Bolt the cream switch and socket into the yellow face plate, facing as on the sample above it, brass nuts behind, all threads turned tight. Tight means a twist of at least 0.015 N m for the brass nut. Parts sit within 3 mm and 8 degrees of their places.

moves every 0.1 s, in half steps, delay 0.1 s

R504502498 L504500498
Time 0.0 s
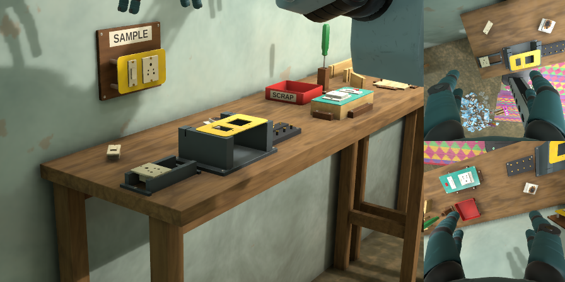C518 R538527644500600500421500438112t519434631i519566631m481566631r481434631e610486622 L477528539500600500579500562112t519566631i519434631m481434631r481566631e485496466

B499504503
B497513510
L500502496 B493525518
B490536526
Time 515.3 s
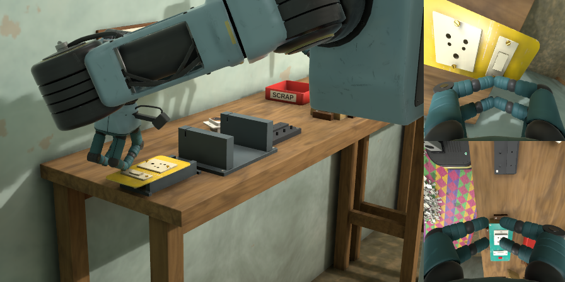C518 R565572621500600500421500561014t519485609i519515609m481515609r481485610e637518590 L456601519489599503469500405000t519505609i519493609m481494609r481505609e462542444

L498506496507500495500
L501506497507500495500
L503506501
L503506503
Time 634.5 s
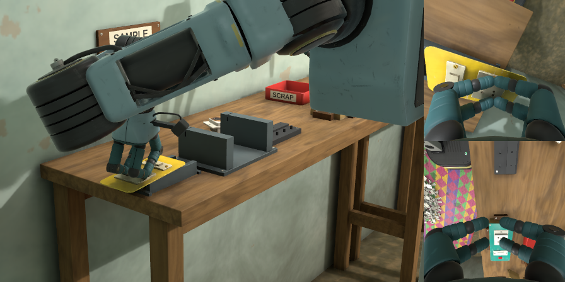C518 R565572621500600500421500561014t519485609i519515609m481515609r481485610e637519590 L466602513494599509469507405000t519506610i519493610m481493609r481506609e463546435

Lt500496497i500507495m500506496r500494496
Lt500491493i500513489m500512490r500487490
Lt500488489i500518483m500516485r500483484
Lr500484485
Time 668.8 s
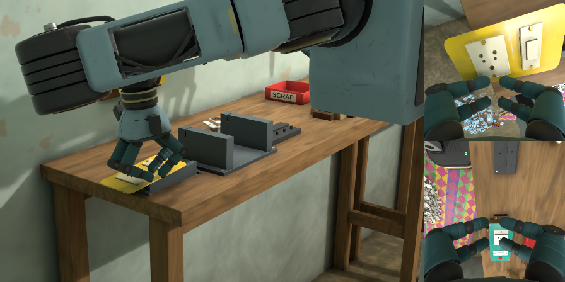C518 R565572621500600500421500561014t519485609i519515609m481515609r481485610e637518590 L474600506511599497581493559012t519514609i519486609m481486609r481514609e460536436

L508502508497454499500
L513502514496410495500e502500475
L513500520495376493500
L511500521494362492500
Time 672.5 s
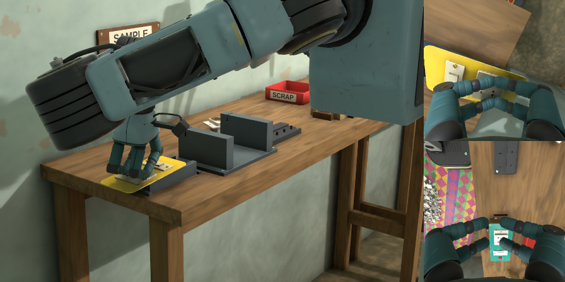C518 R565572621500600500421500561014t519485609i519515609m481515609r481485610e637518590 L466602512494599509469507405000t519506609i519494609m481495608r481505608e463545435

hold
hold
Lt500489490
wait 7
L504502505
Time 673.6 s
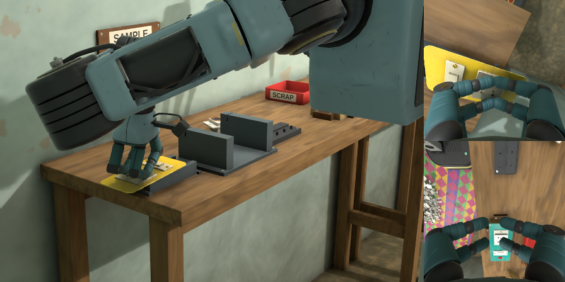C518 R565572621500600500421500561014t519485609i519515609m481515609r481485610e637518590 L466602512493599509469507405000t519505609i519494609m481495608r481505608e463545434

L506502504
L507502506e505506481
L507502506
hold
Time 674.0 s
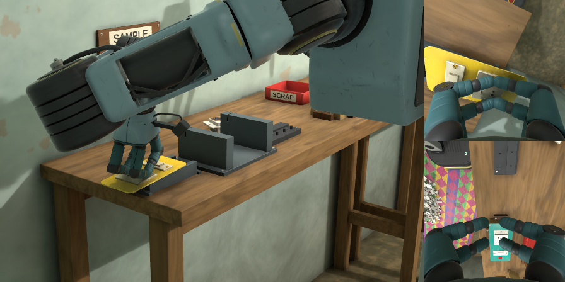C518 R565572621500600500421500561014t519485609i519515609m481515609r481485610e637518590 L467602512494599509469507405000t519506609i519494609m481495608r481505608e464546435

hold
hold
L508502509501526502500
L511502515503554503500
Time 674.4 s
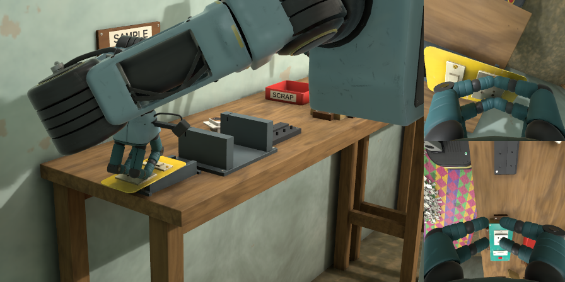C518 R565572621500600500421500561014t519485609i519515609m481515609r481485610e637518590 L467602513494599510463507407000t519506609i519494609m481495608r481505608e464546435

L514502518503574503500
L514502518504584505500
L516502517504586505500
L517502514504584505500
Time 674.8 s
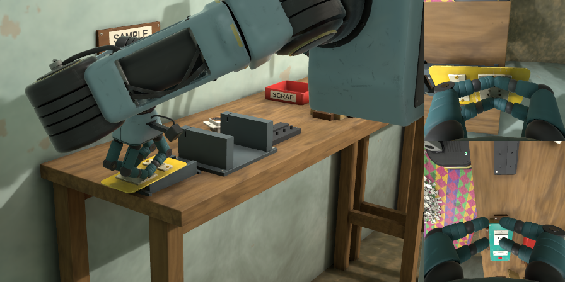C518 R565572621500600500421500561014t519485609i519515609m481515609r481485610e637519590 L468602515497599514426507433000t519505608i519495608m481495608r481505608e463545435

L513500510502560505500i500515485
L510500507502534504500i500515486
hold
L506502504500506500500
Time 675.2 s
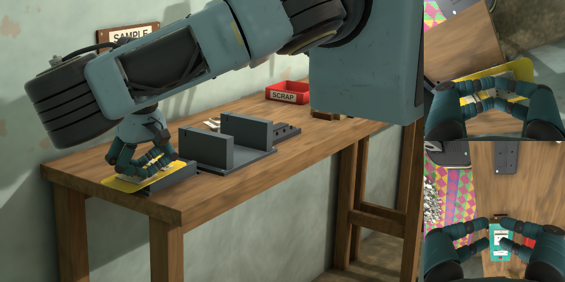C518 R565572621500600500421500561014t519485609i519515609m481515609r481485610e637519590 L469602516498599516414507449000t519505608i519496608m481495608r481505608e463545435

hold
hold
hold
L511502504501544502500
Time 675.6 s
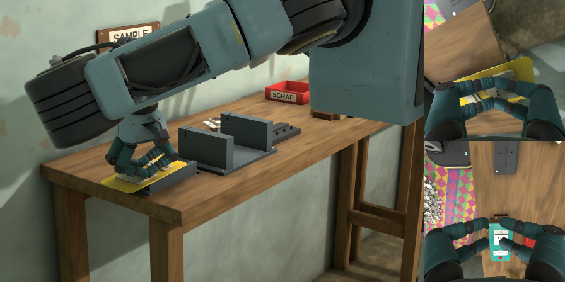C518 R565572621500600500421500561014t519485609i519515609m481515609r481485610e637518590 L469602516499599516413507451000t519505608i519496608m481495608r481505608e463545435

L518500505502588505500
L524500505505626507500
L527500501506644508500t500489492
L527500497506652508500e494476476
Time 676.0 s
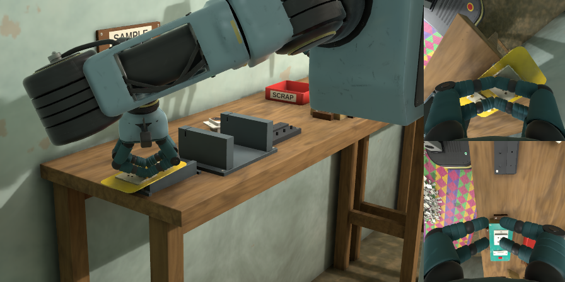C518 R565572621500600500421500561014t519485609i519515609m481515609r481485610e637519590 L472602516505598517400504506000t519505607i519496608m481495608r481505608e463543435

L527500492508654509500e494476481
L523500488508656508500
L521502484508656508500
L516502482506652508500
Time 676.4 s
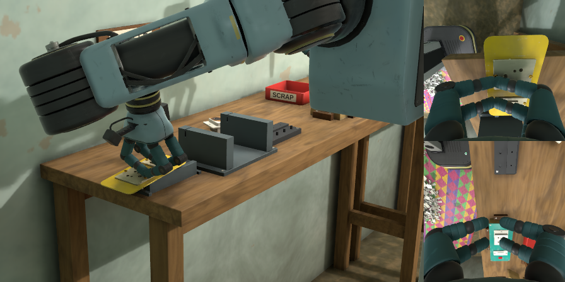C518 R565572621500600500421500561014t519485609i519515609m481515609r481485610e637518590 L476601514513598513439498579000t519505608i519495608m481495608r481505608e461540435

L512504482506644508500
L508504483505634507500
L504504485505624507500
L501504487505614507500
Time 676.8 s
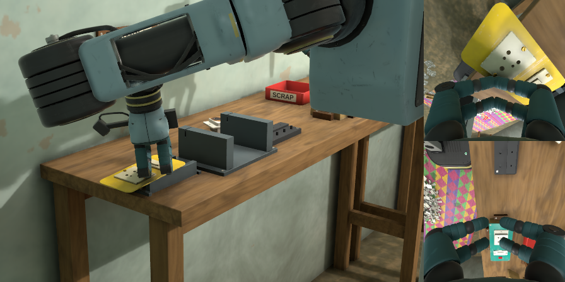C518 R565572621500600500421500561014t519485609i519515609m481515609r481485610e637518590 L477601510515599504519493598000t519504608i519495608m481495608r481505608e461539436

L497504488505606507500
L494504487502600505500
L494502487504596505500
L492502491504592505500
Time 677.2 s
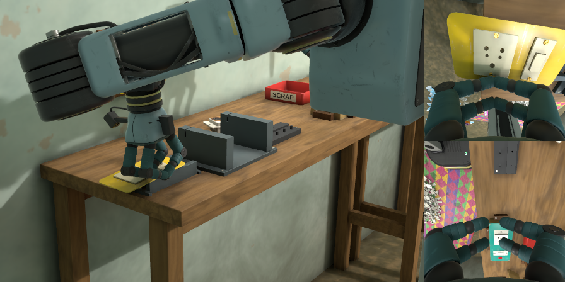C518 R565572621500600500421500561014t519485609i519515609m481515609r481485610e637518590 L476602508513599498564493577000t519504608i519495608m481495608r481505608e461538437

L490502493504582505500
L492502497502558504500
hold
Lt500493494i500512489m500512489r500488490
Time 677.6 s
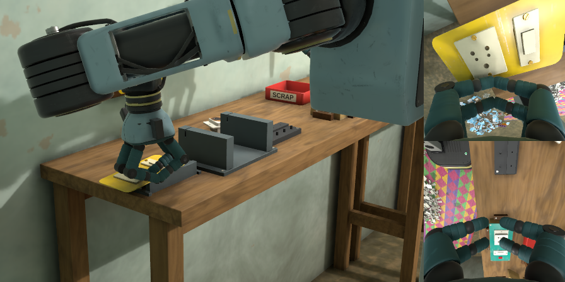C518 R565572621500600500421500561014t519485609i519515609m481515609r481485610e637518590 L475602506510599496587493548000t519504608i519495608m481495608r481505608e460537438

Lt500496497i500507494m500507494r500493494
Lt500500499i500502498m500502498r500498498
Lt500502500i500499499m500499499r500501499
Lt500502500i500499499m500499499r500501499
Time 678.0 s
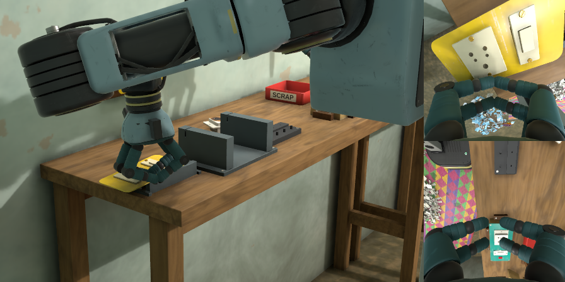C518 R565572621500600500421500561014t519485609i519515609m481515609r481485610e637518590 L475602506510599495588493547000t519506608i519494608m481494609r481506608e460537438

L496500502500500500500
L494500501i500499500
L494500501
hold
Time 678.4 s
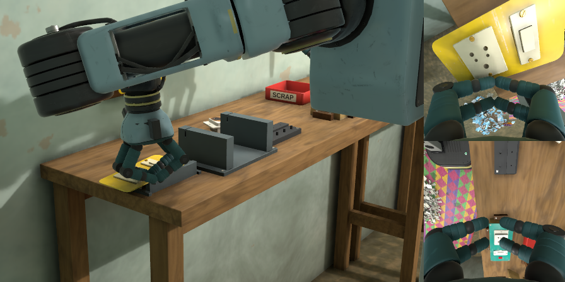C518 R565572621500600500421500561014t519485609i519515609m481515609r481485610e637518590 L474602506510599495588493546000t519508608i519494607m481493608r481507608e460537437

Lt500497498i500502498m500504497r500497498
L499500503t500493495i500509493m500510492r500490493
Lt500492494i500511491m500512490r500489491
Lt500496497i500506495m500506495r500494495
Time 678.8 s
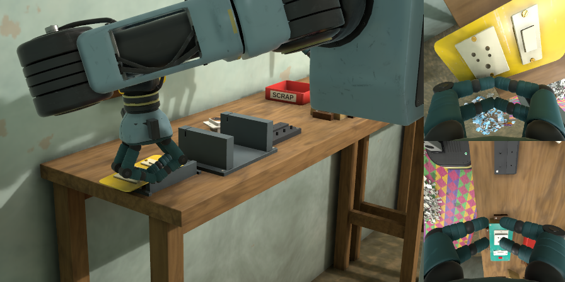C518 R565572621500600500421500561014t519485609i519515609m481515609r481485610e637518590 L474602506510599495588493546000t519505607i519495607m481495607r481505607e460537437

L503500501500500500500t500501500i500500499m500501499r500499499
Lt500502501i500498501m500498501r500502501
Lt500502501i500498501
hold
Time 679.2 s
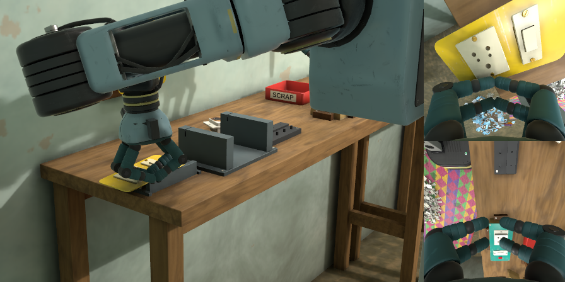C518 R565572621500600500421500561014t519485609i519515609m481515609r481485610e637518590 L474602506510599495588493546000t519507608i519493607m481493608r481507607e460536437

hold
Lt500502500i500498500m500498500r500502500
L502500504501498502500t500505501i500495501m500494501r500506501
L502496505500486500500t500508501i500492501m500491501r500508501
L505490507499472498500i500493501r500507501
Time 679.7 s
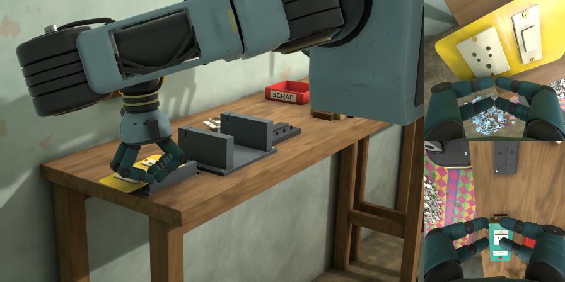C518 R565572621500600500421500561014t519485609i519515609m481515609r481485610e637518590 L474602506510599496587493548007t519512609i519489608m481488608r481512608e460536437

L506490504497472499500
Lt500501500m500499500
Lr500500501
L503502501500496500500t500499500i500501500r500499500
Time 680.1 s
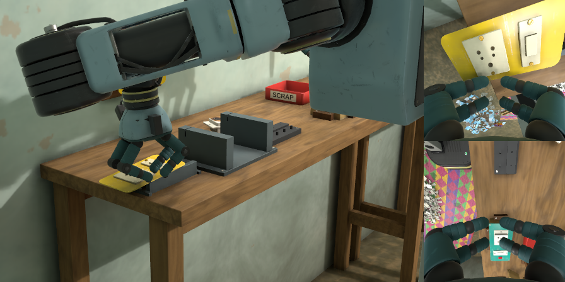C518 R565572621500600500421500561014t519485609i519515609m481515609r481485610e637518590 L474600507511599496581493558015t519516609i519484609m481484609r481516609e460536437

L503502501i500501500
hold
L503500503500498500500t500499500i500501500m500501500r500499500
L506500508499464498500
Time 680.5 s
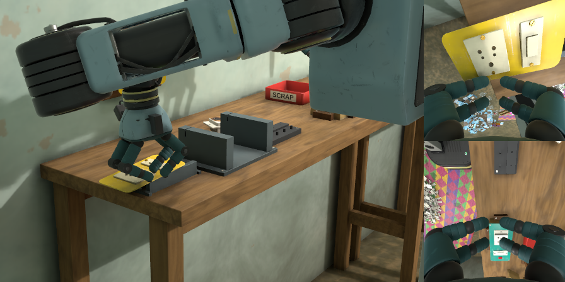C518 R565572621500600500421500561014t519485609i519515609m481515609r481485610e637518590 L474600506511599496581493559014t519515609i519485609m481485609r481515609e460536437

L507500516496420495500
L509500520495384493500
L510500522494366492500
L508500523494358492500
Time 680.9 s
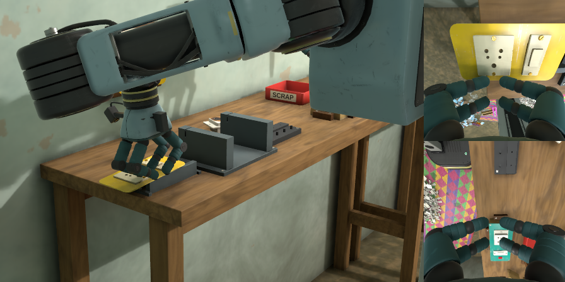C518 R565572621500600500421500561014t519485609i519515609m481515609r481485610e637518590 L475600509515599501540493591012t519514609i519486609m481485609r481514609e461538436

L504500524494354492500
L500500524494354492500
L497500523494354492500
L492502521494354492500e504502470
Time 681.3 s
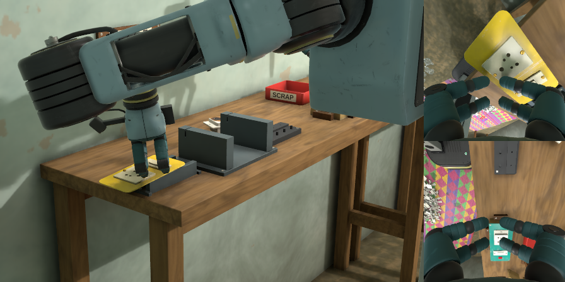C518 R565572621500600500421500561014t519485609i519515609m481515609r481485610e637518590 L475600513515598510461496592012t519514609i519486609m481485609r481514609e462540435

L489502520494354492500
L485502515493354490500
L483502512493354490500
L481502506494354492500
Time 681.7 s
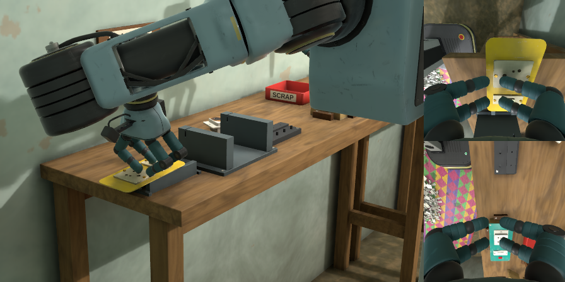C518 R565572621500600500421500561014t519485609i519515609m481515609r481485610e637518590 L472600516509598516406502535012t519514609i519486609m481485609r481514609e462542434

L479502503494354492500
L480502498494354492500
L482502495494354492500
L484502489492354492500e505506481
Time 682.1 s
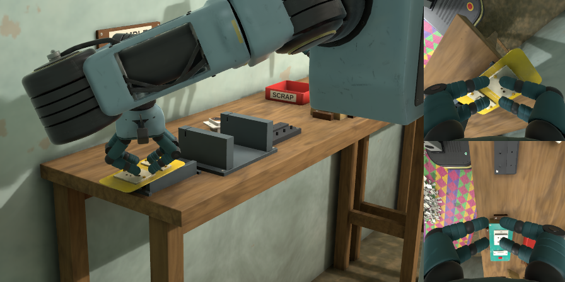C518 R565572621500600500421500561014t519485609i519515609m481515609r481485610e637518590 L469600516500599516410507456012t519514609i519486609m481485609r481514609e463544434

L487504486492356492500e504506483
L490508487495380493500
L496512491496414495500
L500512496499450498500
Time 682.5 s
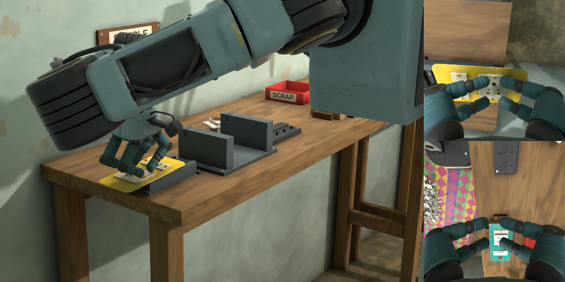C518 R565572621500600500421500561014t519485609i519515609m481515609r481485610e637519590 L466601513494599510459507409012t519514609i519486609m481485609r481514609e464546435

hold
L503504501500490500500
L503502501
hold
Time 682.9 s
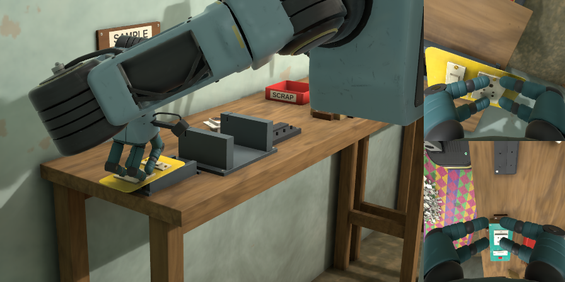C518 R565572621500600500421500561014t519485609i519515609m481515609r481485610e637519590 L466602513493599510469507405012t519514609i519486609m481485609r481514609e464547435

hold
L501502502
L499502503497502499500
L499502503
L499502503
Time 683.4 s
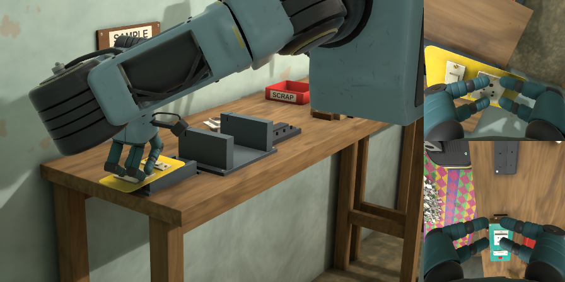C518 R565572621500600500421500561014t519485609i519515609m481515609r481485610e637519590 L466602513494599509469506405012t519514609i519486609m481485609r481514609e464547435

L501502502500500500500
hold
hold
hold
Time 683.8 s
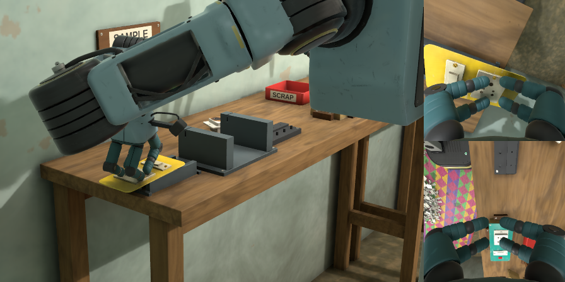C518 R565572621500600500421500561014t519485609i519515609m481515609r481485610e637519590 L465602513494599509469507405012t519514609i519486609m481485609r481514609e464547435

Lt500495500i500505500m500505500r500495500
hold
Lt500495500r500495500
Lt500495500i500505500m500505500r500495500
Lt500495500i500505500m500505500r500495500
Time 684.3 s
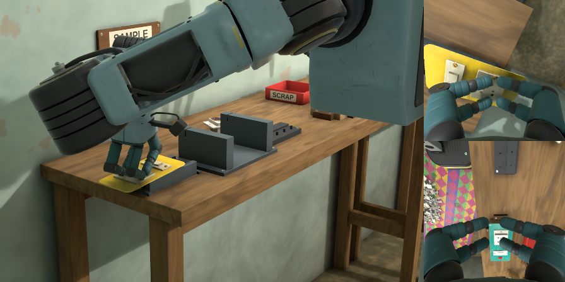C518 R565572621500600500421500561014t519485609i519515609m481515609r481485610e637519590 L465602513494599509469507405003t519509609i519490609m481490609r481510609e464547435

Lt500495500r500495500
Lt500499500i500501500m500501500r500499500
Lt500495496i500508494m500507495r500493494
Lt500491492i500514488m500514489r500486488
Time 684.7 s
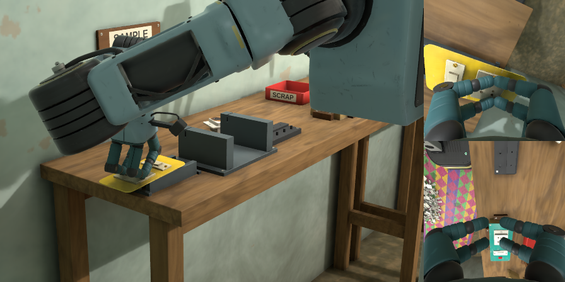C518 R565572621500600500421500561014t519485609i519515609m481515609r481485610e637519590 L465602513494599509469507405000t519506609i519493609m481493609r481506609e464547435

L503502503t500488489i500518483m500517484r500483483
Li500517484r500484485
Lm500515486
Lr500485486
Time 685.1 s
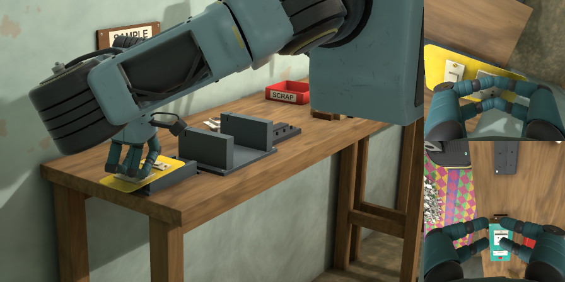C518 R565572621500600500421500561014t519485609i519515609m481515609r481485610e637519590 L465602513494599509469507405000t519506609i519494609m481495608r481505608e464547435

hold
hold
hold
hold
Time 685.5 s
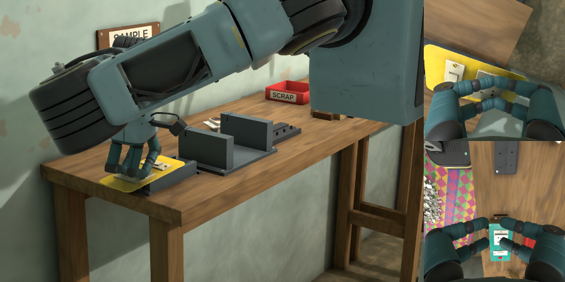C518 R565572621500600500421500561014t519485609i519515609m481515609r481485610e637519590 L465602513494599509469507405000t519506609i519494609m481495608r481505608e464547435

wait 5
L503502503
L504502505
hold
hold
L508502509501526502500
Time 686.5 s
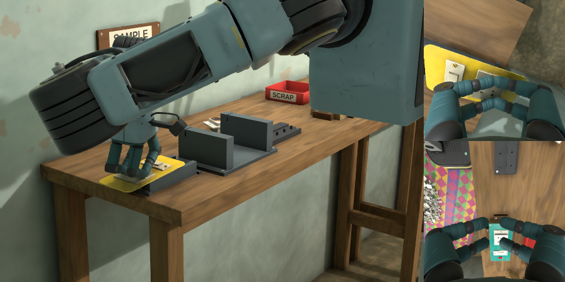C518 R565572621500600500421500561014t519485609i519515609m481515609r481485610e637519590 L465602513494599509469507405000t519506609i519494609m481495608r481505608e464547436

L511502515502554504500
L514502518504576505500
L514502518504584505500
L516502517504586505500
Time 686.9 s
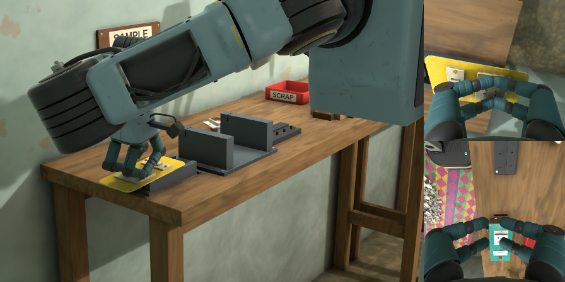C518 R565572621500600500421500561014t519485609i519515609m481515609r481485610e637519590 L466602514495599512444507418000t519506609i519494609m481495608r481505608e464546436

L517502514504582505500
L516502511503560503500
hold
L510502507501516502500
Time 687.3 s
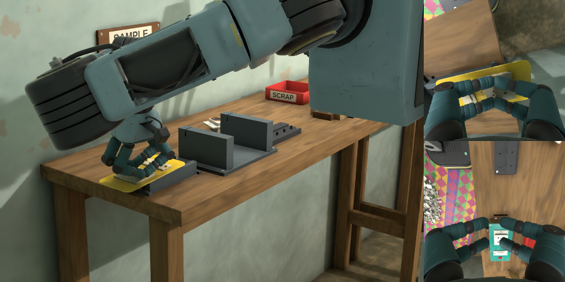C518 R565572621500600500421500561014t519485609i519515609m481515609r481485610e637519590 L468602516499599515416507447000t519506609i519494609m481495608r481505608e463545435

hold
hold
hold
hold
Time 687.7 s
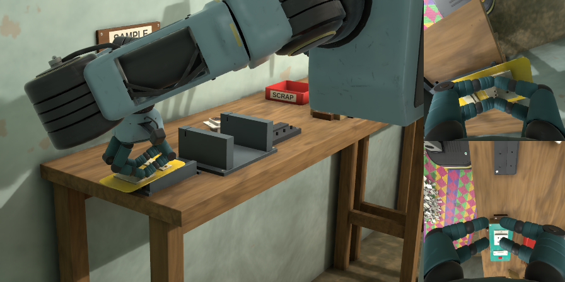C518 R565572621500600500421500561014t519485609i519515609m481515609r481485610e637519590 L468602516499599515413506451000t519506609i519494609m481495608r481505608e463545435

hold
L514502507503544501500
L520502506504588505500
L528502503505626507500e494478472
L532502499508644508500
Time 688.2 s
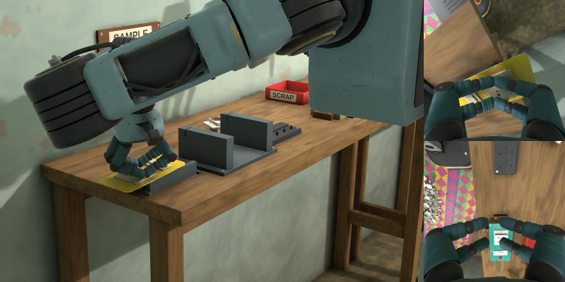C518 R565572621500600500421500561014t519485609i519515609m481515609r481485610e637519590 L469602516502599516403506476000t519506609i519494609m481495608r481505608e463544435

L533502495508652508500
L530502489508656508500
L527502486508658508500
L525502482508658508500
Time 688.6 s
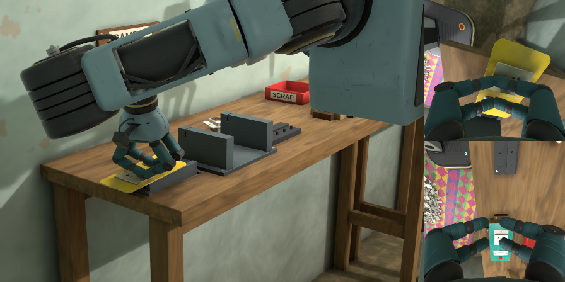C518 R565572621500600500421500561014t519485609i519515609m481515609r481485610e637518590 L474601515511598514417501556000t519506609i519494609m481495608r481505608e462541435

L519504483508652508500
L514504481508644508500
L510504483507632506500
L506504484505624507500
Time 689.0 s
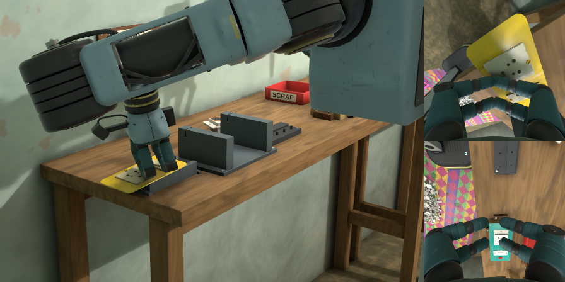C518 R565572621500600500421500561014t519485609i519515609m481515609r481485610e637518590 L476602511516599506495495600000t519506609i519494609m481495608r481505608e461540436

L503504488504614505500
L501504488504608505500
L498504490504602505500e495482485
L494504492504596505500t500489491i500518483
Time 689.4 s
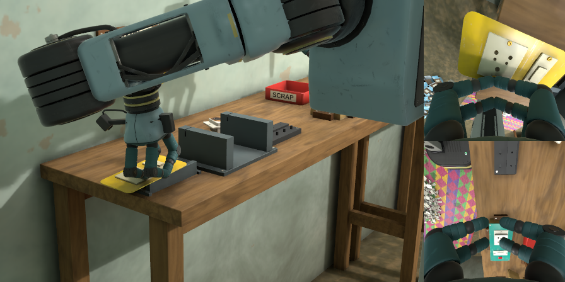C518 R565572621500600500421500561014t519485609i519515609m481515609r481485610e637518590 L476602509515599500547493588000t519505608i519493609m481495608r481505608e461538437

L493504494504592505500
L494504496502584505500
L497504499502560504500
hold
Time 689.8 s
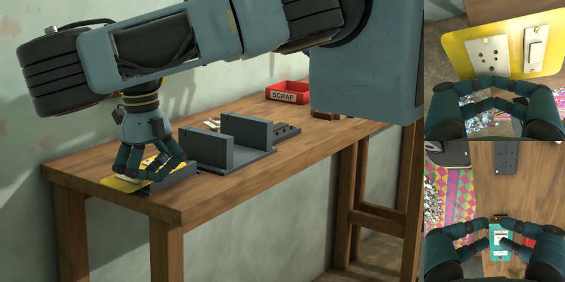C518 R565572621500600500421500561014t519485609i519515609m481515609r481485610e637518590 L474602507511599496583493555000t519505608i519493609m481495608r481505608e460536438

hold
hold
hold
hold
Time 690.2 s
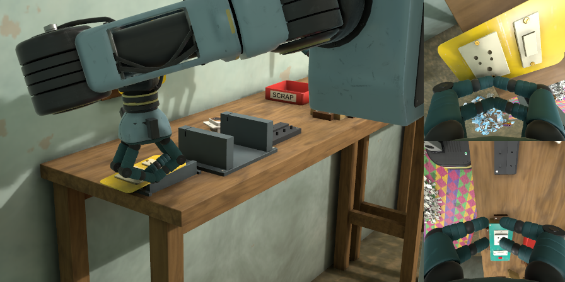C518 R565572621500600500421500561014t519485609i519515609m481515609r481485610e637518590 L474602506510599495588493547000t519505608i519493609m481495608r481505608e460536438

L503502501
L502502499
hold
hold
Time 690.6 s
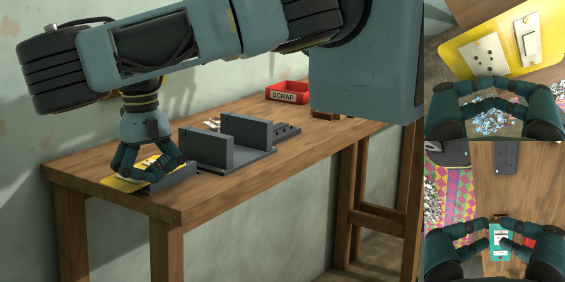C518 R565572622500600500421500561014t519485609i519515609m481515609r481485610e637519590 L474602506510599495588493546000t519505608i519493609m481495608r481505608e460536437

hold
Lt500492494i500515487m500512490r500488490
L501500502500498500500t500497498i500505496m500504497r500496497
L503496503500486500500t500501500i500499500m500499500r500501500
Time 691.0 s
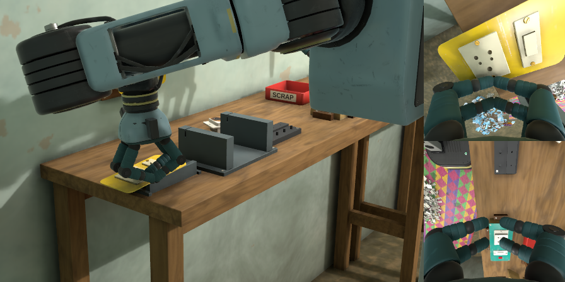C518 R565572621500600500421500561014t519485609i519515609m481515609r481485610e637518590 L474602506510599495588493547000t519505609i519493609m481495608r481505608e460536437

L504492505499472498500t500503500i500496500m500497500r500503500
L506492504499474498500t500509500i500493500m500493500r500508500
L505494502m500493500
hold
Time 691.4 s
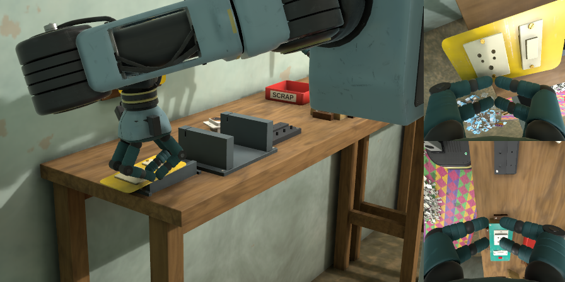C518 R565572621500600500421500561014t519485609i519515609m481515609r481485610e637518590 L474601507511599496582493557008t519512609i519488609m481489608r481511609e460536437

L503500501m500497501
hold
hold
L506500508497454499500
L509500516496410495500
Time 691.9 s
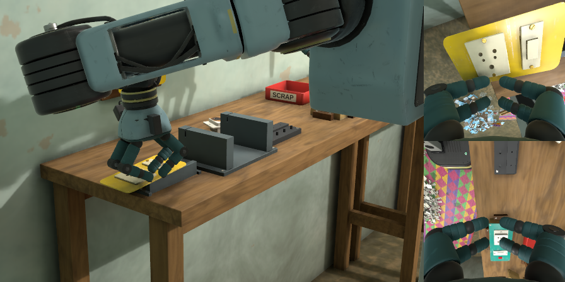C518 R565572621500600500421500561014t519485609i519515609m481515609r481485610e637518590 L474600507512599496580493559012t519514609i519486609m481486609r481514609e460536437

L511500521493374494500
L511500521494362492500
L508500523494356492500
L504500524494354492500
